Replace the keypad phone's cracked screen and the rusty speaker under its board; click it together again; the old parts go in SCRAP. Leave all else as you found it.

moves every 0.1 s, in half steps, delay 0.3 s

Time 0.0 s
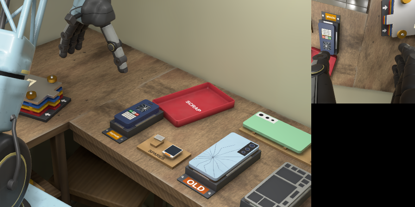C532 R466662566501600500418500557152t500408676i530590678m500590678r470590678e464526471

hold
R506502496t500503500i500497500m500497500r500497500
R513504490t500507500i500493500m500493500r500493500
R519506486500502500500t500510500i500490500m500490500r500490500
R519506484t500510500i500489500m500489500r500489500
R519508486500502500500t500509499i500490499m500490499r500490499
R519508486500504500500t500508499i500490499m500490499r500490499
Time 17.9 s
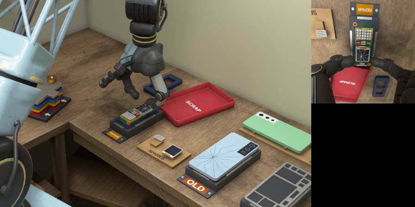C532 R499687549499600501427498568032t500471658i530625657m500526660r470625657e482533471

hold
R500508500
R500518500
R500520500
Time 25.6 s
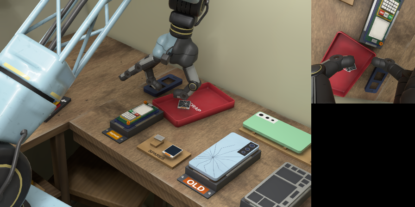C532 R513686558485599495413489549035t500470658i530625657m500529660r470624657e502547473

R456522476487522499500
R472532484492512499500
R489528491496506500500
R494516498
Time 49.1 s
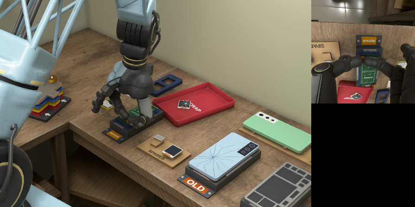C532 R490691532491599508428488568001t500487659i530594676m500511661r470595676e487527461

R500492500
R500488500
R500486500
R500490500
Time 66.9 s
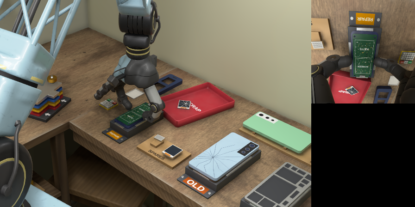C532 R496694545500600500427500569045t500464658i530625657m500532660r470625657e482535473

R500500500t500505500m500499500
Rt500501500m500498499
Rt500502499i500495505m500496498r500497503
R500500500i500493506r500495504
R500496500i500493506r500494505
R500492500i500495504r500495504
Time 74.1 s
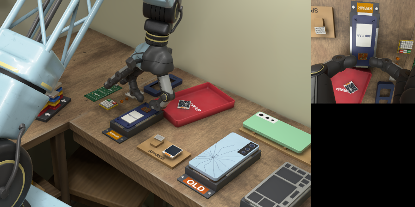C532 R501692551487598488427499569025t500475658i530624657m500523660r470625657e492544478

hold
R500502500
hold
hold
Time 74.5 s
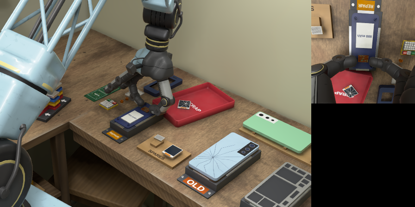C532 R501694551487598488427499569025t500475658i530624657m500523660r470625657e492545478

hold
Rt500503500m500497500
Rt500505500m500495500
hold
Rt500504500m500495500
Rt500503500m500495500
Rt500500499m500497498
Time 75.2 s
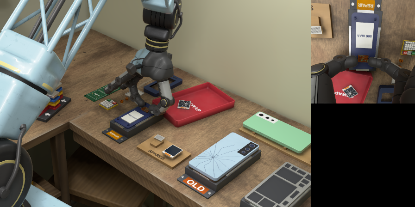C532 R501695551487598488427499568019t500478658i530624657m500520660r470625657e492546479

R500500500t500503497i500496503m500491495r500496503
Rt500507495i500493506m500486491r500492507
Rt500508495i500493506m500485492r500492507
Rt500510495i500492506m500484492r500492506
Ri500492506r500492506
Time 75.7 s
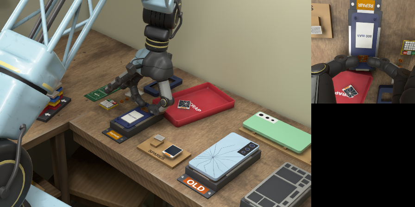C532 R501695551487598488427499568016t500478658i530622659m500518660r470623659e492546479

Ri500492506r500492505
Ri500492505r500492505
R500498500i500492505r500492505
Ri500493504r500492505
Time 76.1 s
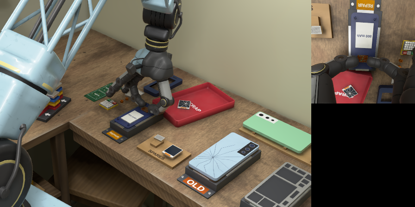C532 R501694551487598488427499568016t500479658i530613666m500518660r470613667e492546479

Ri500493504r500492504
hold
R501498498i500495503r500496502
Ri500496502r500495502
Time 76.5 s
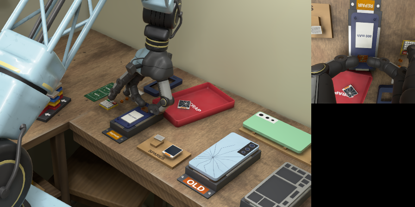C532 R501694551487598488427499568016t500479658i530605671m500518660r470605672e492545478

hold
hold
R500498500
hold
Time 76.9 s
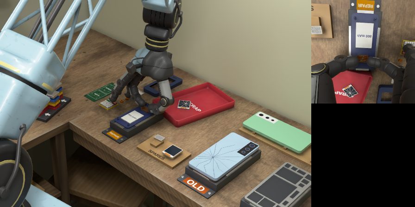C532 R501694551487598488427499568016t500479658i530599675m500518660r470598675e492545478

hold
Ri500499500
R500498500
hold
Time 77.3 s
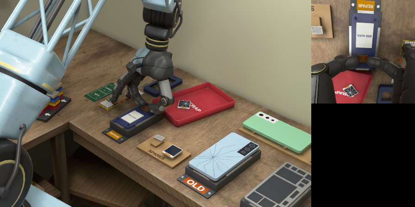C532 R501694551487598488427499569016t500479658i530597676m500518660r470595676e492545478

R500498500i500498500
R500498500
hold
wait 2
R500496500
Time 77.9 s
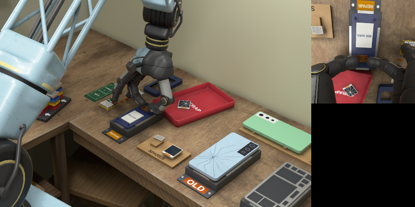C532 R501693551487598488427499568016t500479658i530594676m500518660r470595676e492545478

R500490500
R500482500
R500480500
R500486500
R500494500
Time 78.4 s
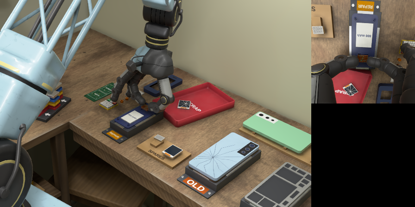C532 R501692551487598488427499568016t500479658i530594676m500518660r470595676e492544477

hold
hold
R524488510502492501500t500507496m500487493
R549480522504480501500t500506497m500489495e518512499
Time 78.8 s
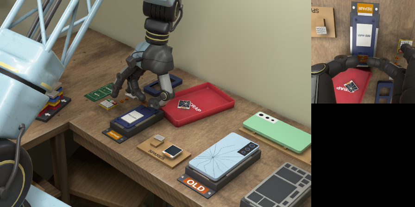C532 R501690551487598488427499568016t500479658i530594676m500518660r470595676e491543477

R576484535507464505500t500505497m500491495
R592496544508448507500t500504498m500492496
R606502547507438509500m500493497
R604506546509438510500t500503498m500494497
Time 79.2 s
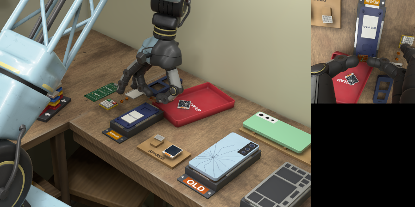C532 R511686556488599488418496557016t500479658i530594676m500518660r470595676e496546476

R589524540507448509500i500502500r500501500
R573548534504462506500i500503499m500495497r500503499
R541560521501480503500i500504498r500504498
R512554507i500504498r500504498
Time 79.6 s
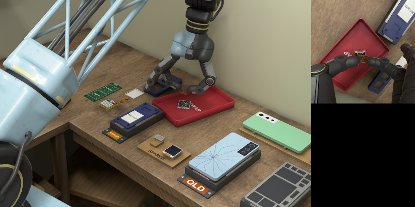C532 R530687565486598487403488521016t500478658i530594676m500518660r470595676e507558478

R498532499t500503499i500505498m500495498r500504498
R498512499i500504498r500504498
Ri500503498r500504498
Ri500502499m500496498
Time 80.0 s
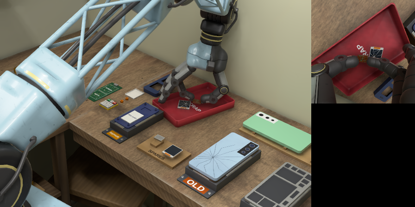C532 R537699568485598485401486508016t500478658i530599674m500518660r470599674e514573483

Ri500502499
Rt500503498i500502499r500502499
R500500500t500502499m500497499r500501499
Rt500501500i500499500m500499500r500500499
Rt500499500m500501500r500499501
hold
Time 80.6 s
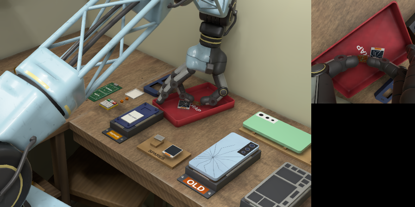C532 R537699568485598486401486508016t500478658i530603672m500518660r470603672e514573483

Rt500498500m500502500
Rt500496500i500509495m500504500r500508495
Rt500497500i500516490m500504500r500514491
Ri500517489r500514490
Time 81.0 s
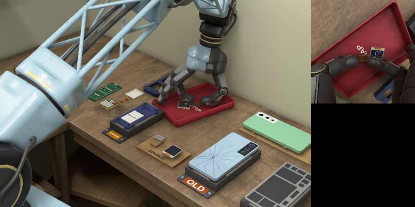C532 R537699568485598486401486508017t500478658i530602672m500518660r470604672e514573483

Ri500513491m500502500r500512490
Ri500508494r500506495
Ri500504496r500505496
R500496500i500502498r500504497
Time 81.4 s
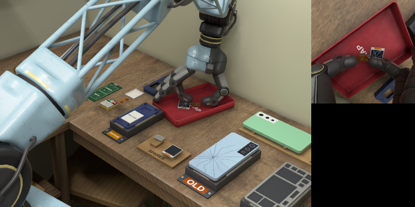C532 R537699568485598486401486508024t500475658i530618662m500522660r470616664e514573483

R500490500r500505496
R500474500i500505496r500505496
R500462500
R498470499i500503497
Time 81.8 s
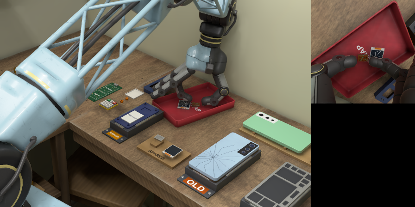C532 R537699568485598486401486508025t500474658i530621660m500523660r470620661e514573483

R498490499500500500500
hold
hold
R493478486503494499500t500502500m500498500
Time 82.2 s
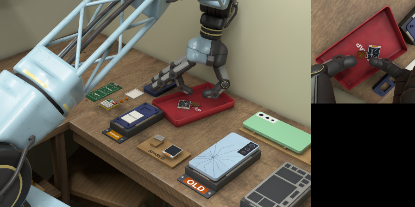C532 R537693568485598486401486508025t500474658i530625657m500523660r470624657e513570482

R480462468503486499500t500502499i500499501m500497499
R466464441506472496500t500508496i500495504m500488494r500496503
R452486422507456494500t500503500i500500501m500498500r500500499
R444496408509444495500t500505498i500498502m500493497r500498502
